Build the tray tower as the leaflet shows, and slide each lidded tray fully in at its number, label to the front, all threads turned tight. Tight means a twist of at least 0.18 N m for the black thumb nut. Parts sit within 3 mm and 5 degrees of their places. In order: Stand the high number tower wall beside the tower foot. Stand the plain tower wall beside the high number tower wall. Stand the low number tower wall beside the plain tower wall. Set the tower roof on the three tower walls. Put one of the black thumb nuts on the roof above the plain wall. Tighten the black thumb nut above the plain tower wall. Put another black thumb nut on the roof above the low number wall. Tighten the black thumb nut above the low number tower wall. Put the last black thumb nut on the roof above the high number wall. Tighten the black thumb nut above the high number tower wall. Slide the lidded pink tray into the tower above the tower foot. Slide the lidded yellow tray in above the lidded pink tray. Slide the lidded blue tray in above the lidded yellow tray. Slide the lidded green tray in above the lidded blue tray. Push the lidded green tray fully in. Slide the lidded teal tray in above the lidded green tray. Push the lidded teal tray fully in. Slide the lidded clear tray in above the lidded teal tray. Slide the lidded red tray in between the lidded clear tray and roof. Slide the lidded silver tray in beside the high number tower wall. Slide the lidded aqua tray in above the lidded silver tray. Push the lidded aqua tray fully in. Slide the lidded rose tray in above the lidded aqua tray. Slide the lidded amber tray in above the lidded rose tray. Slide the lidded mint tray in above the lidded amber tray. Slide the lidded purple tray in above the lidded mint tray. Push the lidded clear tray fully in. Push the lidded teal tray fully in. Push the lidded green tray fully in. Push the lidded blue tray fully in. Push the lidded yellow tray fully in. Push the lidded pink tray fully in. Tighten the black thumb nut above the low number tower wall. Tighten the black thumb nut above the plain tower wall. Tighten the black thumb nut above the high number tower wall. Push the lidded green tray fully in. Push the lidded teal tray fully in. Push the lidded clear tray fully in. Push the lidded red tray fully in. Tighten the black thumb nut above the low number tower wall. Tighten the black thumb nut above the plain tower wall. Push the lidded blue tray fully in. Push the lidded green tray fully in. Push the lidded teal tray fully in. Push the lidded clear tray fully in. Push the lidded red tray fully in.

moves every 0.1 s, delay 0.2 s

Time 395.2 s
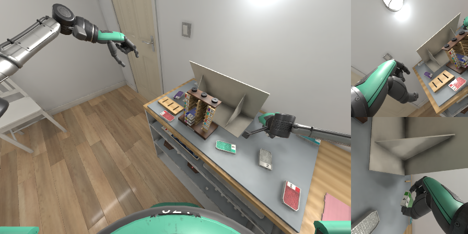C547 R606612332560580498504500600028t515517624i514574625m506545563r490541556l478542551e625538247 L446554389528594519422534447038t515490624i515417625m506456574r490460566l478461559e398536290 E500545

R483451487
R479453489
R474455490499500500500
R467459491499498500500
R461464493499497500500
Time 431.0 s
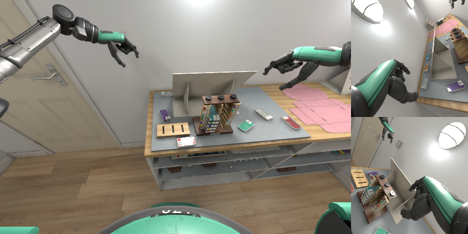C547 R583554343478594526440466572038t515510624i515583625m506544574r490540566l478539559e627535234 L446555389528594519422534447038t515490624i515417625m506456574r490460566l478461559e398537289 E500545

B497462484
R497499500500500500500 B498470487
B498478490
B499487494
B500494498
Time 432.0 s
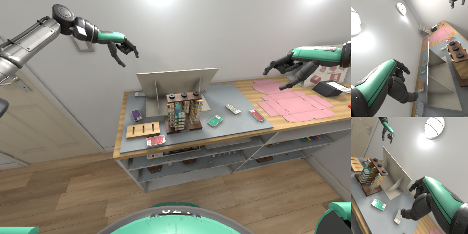C547 R584554343479594526439466572038t515510624i515583625m506544574r490540566l478539559e629535234 L446555389529594519423535447038t515490624i515417625m506456574r490460566l478461559e400537290 E500545

B505448477
B505445476
B505444475
B506444475
B505446476
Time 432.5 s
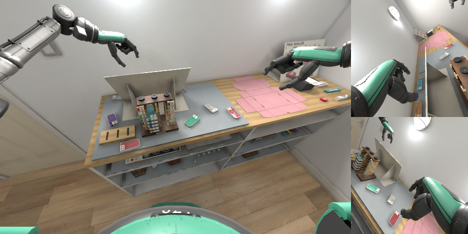C547 R583554343478594526440466572038t515510624i515583625m506544574r490540566l478539559e630535233 L446554389528594519422534447038t515490624i515417625m506456574r490460566l478461559e402537291 E500545

B505451479
B504458481
B504466485
B503476489
B501487494
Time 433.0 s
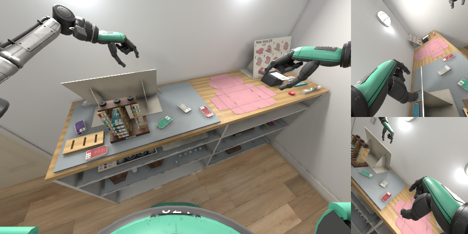C547 R583555343478594526440465572038t515510624i515583625m506544574r490540566l478539559e625535234 L446554389528594519422534447038t515490624i515417625m506456574r490460566l478461559e396536289 E500545

hold
hold
hold
hold
hold
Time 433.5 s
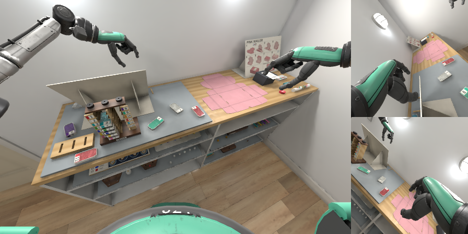C547 R584554343478594526440466572038t515510624i515583625m506544574r490540566l478539559e627535234 L446554389528594519422534447038t515490624i515417625m506456574r490460566l478461559e398537290 E500545

hold
hold
hold
hold
hold
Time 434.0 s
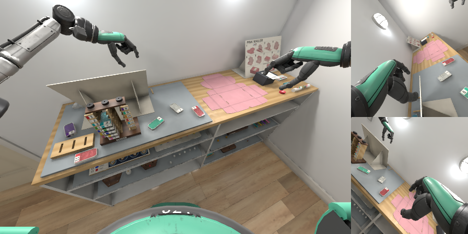C547 R583554343478594526440466572038t515510624i515583625m506544574r490540566l478539559e626535234 L446554389528594519422534447038t515490624i515417625m506456574r490460566l478461559e398537290 E500545

L506502499501500501500
L514506498501499503500
L524511497502498506500
L533516496503497509500i499499500
L541521495503496511500
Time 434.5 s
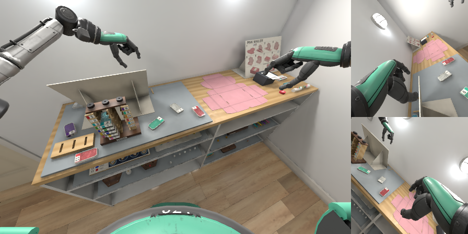C547 R583554343478594526440466572038t515510624i515583625m506544574r490540566l478539559e627535234 L449556388526594520422533447038t515490624i515417625m506456574r490460566l478461559e398537289 E500545

L546523495504496512500t500501500i500499500
L547526495504496512500e513492510
L545528495504496512500e517493512
L542532495504496512500e521498513
L539535495503496512500e525501514
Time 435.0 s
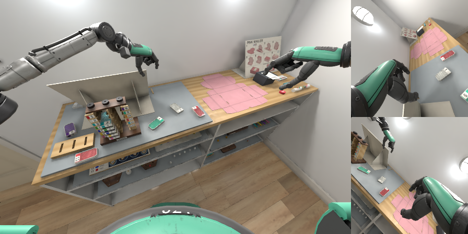C547 R583554343478594526440466572038t515510624i515583625m506544574r490540566l478539559e627535234 L469567387506596527420520443039t515490624i515416625m506456574r490460566l478461559e401536292 E500545

L535539496503496512500e529503515
L532543496503496512500
L529544497503496510500
L526546497502497508500
L523546498501498505500
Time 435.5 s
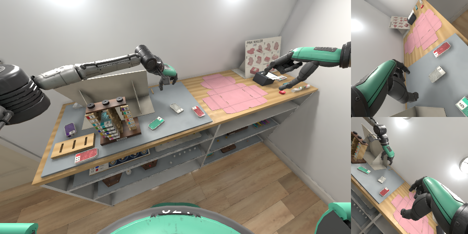C547 R583555343478594526440466572038t515510624i515583625m506544574r490540566l478539559e627535234 L489587385482593531422505438040t515491624i515416625m506456574r490460566l478461559e415537300 E500545

L521546498e526519505
L519543497501500501500
L517537498
L512525499
L507516499
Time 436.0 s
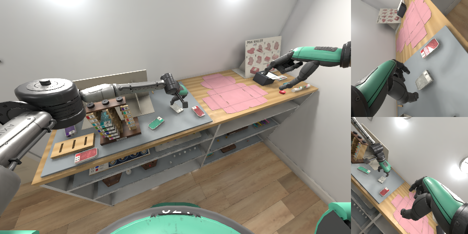C547 R583554343478594526440466572038t515510624i515583625m506544574r490540566l478539559e627535234 L502614383472591532423500436040t515491624i515416625m506456574r490460566l478461559e433549303 E500545

L503507499
L501502499
hold
hold
L499503502
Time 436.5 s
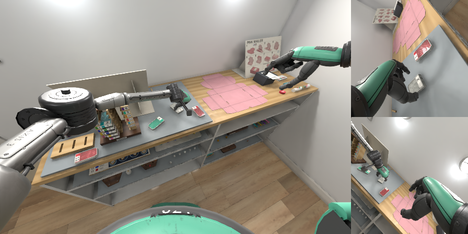C547 R583554343478594526440466572038t515510624i515583625m506544574r490540566l478539559e627535234 L505620383473590533423500436040t515491624i515416625m506456574r490460566l478461559e435551303 E500545

L499508503
L499513504500501500500
L499516505
L498517505
L498516503t500497500i500503500
L499511502t500495500i500505500
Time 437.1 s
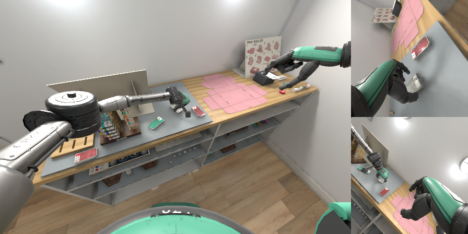C547 R583554343478594526440466572038t515510624i515583625m506544574r490540566l478539559e627535234 L504625385473590533423500436040t515491624i515416625m506456574r490460566l478461559e437554302 E500545

L500507501i500505500
Lt500496500i500505500
L499501500t500497500i500505500
Lt500497500i500505500
Lt500496500i500505500
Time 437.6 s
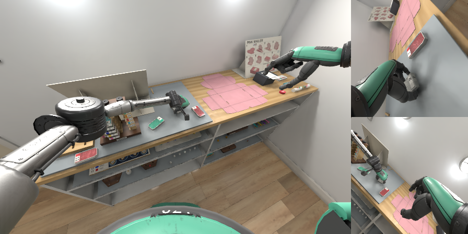C547 R583554343478594526440466572038t515510624i515583625m506544574r490540566l478539559e627535234 L504631386473590533423500436032t515486624i515421625m506456574r490460566l478461559e440557301 E500545

Lt501500500i500501500
L500499500t501492499i501508499m500500499r500500499l500500499
L500497500t502485498i502516497m500500497r500500497l501500497
L500494500t501480496i502520495
L499488500m500500497r500500497
L499484499t501478496i502520496m500500497r500500497l500500498e494489503
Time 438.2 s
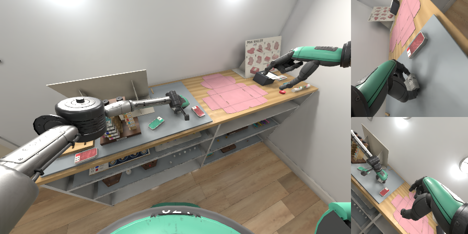C547 R583554343478594526440466572038t515510624i515583625m506544574r490540566l478539559e627535234 L504630386473590533423500436028t515484624i515425625m506456573r490460565l479461558e440557301 E500545

L500484499m500500497l500500498
L500488500m500500497r500500497l500500498
L500494500t501479496i502521495m500500497r500500497l501499498
hold
Lm500500497r500499498l500499498
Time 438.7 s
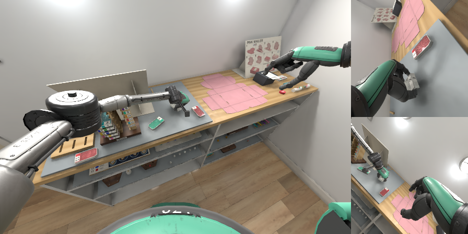C547 R583554343478594526440466572038t515510624i515583625m506544574r490540566l478539559e627535234 L504624386473590533423500436027t515483624i515425626m506456568r490460561l479460555e437553303 E500545

L500499500
L500499499
L497497495m500499498r499499498l500499499
L492496489
L485492480499501499500
